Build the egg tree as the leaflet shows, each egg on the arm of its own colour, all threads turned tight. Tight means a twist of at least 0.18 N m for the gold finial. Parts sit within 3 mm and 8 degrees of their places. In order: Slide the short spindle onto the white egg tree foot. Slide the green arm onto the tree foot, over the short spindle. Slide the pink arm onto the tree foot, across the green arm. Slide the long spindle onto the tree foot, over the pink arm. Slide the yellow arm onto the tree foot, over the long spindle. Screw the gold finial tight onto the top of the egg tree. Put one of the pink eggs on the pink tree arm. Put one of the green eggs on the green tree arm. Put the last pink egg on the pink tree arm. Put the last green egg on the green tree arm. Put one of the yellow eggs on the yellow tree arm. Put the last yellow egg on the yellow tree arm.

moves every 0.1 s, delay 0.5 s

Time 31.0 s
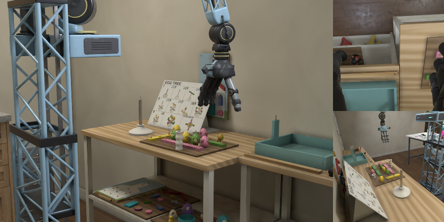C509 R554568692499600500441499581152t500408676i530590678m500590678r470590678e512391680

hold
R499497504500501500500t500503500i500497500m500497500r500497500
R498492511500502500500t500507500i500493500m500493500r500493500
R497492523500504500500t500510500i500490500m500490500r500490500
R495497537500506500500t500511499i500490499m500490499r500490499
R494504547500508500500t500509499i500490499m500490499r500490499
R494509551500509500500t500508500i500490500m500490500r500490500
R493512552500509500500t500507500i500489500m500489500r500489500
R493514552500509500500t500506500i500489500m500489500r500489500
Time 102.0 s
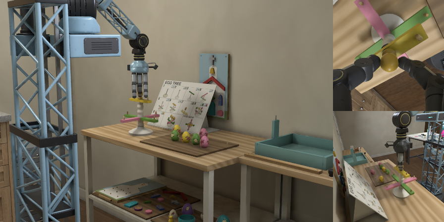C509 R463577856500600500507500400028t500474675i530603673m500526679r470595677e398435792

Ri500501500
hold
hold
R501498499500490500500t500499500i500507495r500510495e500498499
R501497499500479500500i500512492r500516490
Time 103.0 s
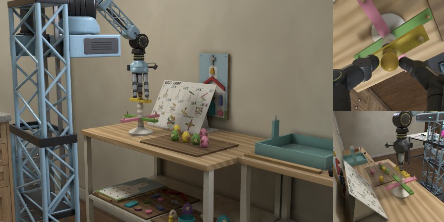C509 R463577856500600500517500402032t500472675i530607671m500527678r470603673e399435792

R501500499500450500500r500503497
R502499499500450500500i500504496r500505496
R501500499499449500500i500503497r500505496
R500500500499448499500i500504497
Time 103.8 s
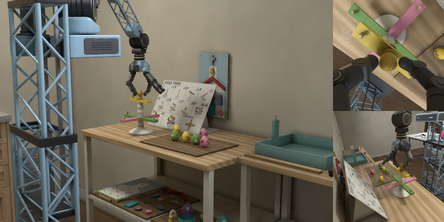C509 R464576855500600500600500495033t500471675i530622660m500527678r470619662e421422788

R500500500499445500500i500503497
R500499500500445500500
R501499500500444500500
R501500500500444500500
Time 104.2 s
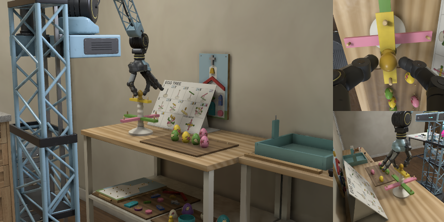C509 R464576855500600500575500566033t500471675i530624658m500527678r470623658e432419786

R500501500500445500500
R500500500500445500500
R500499500500445500500
R500500500500445500500
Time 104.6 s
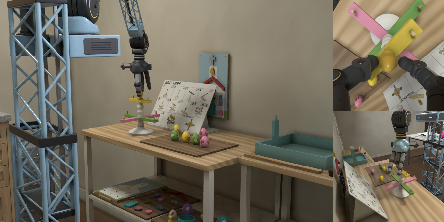C509 R464576855500600500494500600033t500471675i530622659m500527678r470623658e445418783

R499501500499446500500e522506494
R499501499499447499500
R499500499500447500500
R500500499500447500500
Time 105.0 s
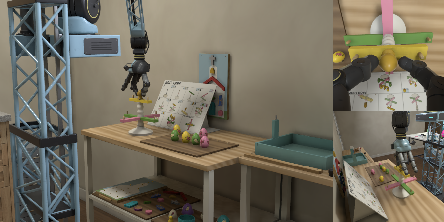C509 R464576856500600500430500572033t500471675i530622659m500527678r470623658e454418781

R501500499500448500500
R500500499500449500500
R499500499500450500500
R500500499500451500500
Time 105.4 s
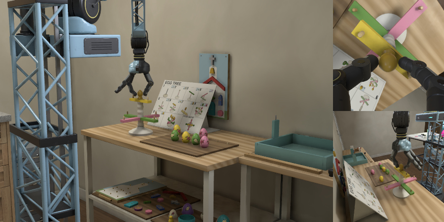C509 R463576856500600500400500501033t500471675i530622659m500527678r470623658e463421778

R501500499500456500500
R500501499500467500500
R499500500500480500500t500502500i500502498m500497500
R499500500500491500500t500504500m500495500
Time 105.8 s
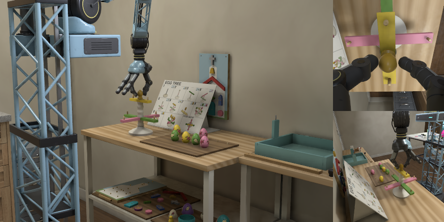C509 R463576855500600500427500432033t500471675i530622659m500527678r470623658e474424775

hold
Rt500500501i500503497m500499500
Rt500504499i500502498m500494498r500499500
Rt500508497i500498502m500487495r500496504
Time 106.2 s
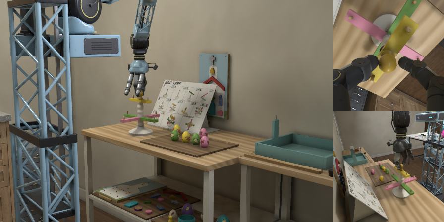C509 R463576855500600500474500403033t500471675i530622659m500527678r470623658e482428772

Rt500510496i500494505m500485494r500492506
Rt500511497i500492506m500485495r500492506
Ri500492506r500492506
Rt500511497i500493505m500485495r500492505
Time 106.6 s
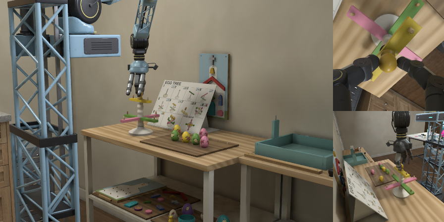C509 R463576855500600500479500402028t500472676i530621660m500524678r470623658e482429771

Ri500493504r500492505
R500499499500503500500t500509497m500487496r500493504
R500500500500512500500i500495503r500493504
R500501500500524500500i500493504m500488496r500493504
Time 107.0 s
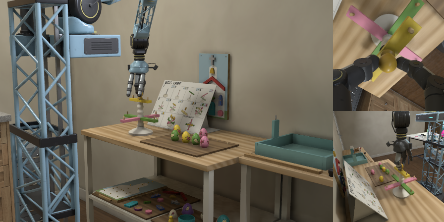C509 R463576855500600500479500402024t500474675i530614666m500521677r470614666e482429772

R500501500500537500500i500493504r500494503
R500501500500545500500t500508498i500495502r500496502
R500501500500549500500i500497501m500489497r500497501
R500501500500550500500i500497501r500497501
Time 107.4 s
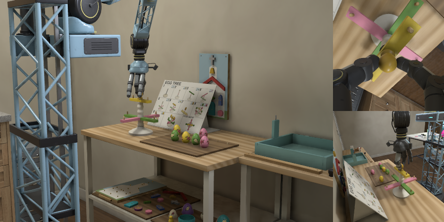C509 R463576855500600500475500403024t500474675i530606671m500521677r470605671e482429772

R501501501500552500500i500496502r500497501
R501500500500553500500t500507498m500490497r500498501
R501500500501553500500
R501501500501553500500
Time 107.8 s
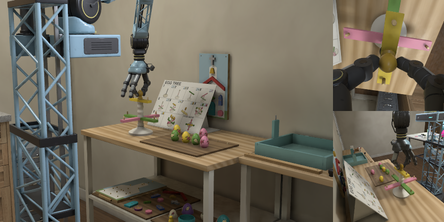C509 R463577855500600500422500437024t500474676i530599675m500522677r470598675e475425775

R501500500500554500500t500506498m500490497r500499500
R501500500500555501500e472495509
R501500500500555500500
R500500499500555500500m500491497
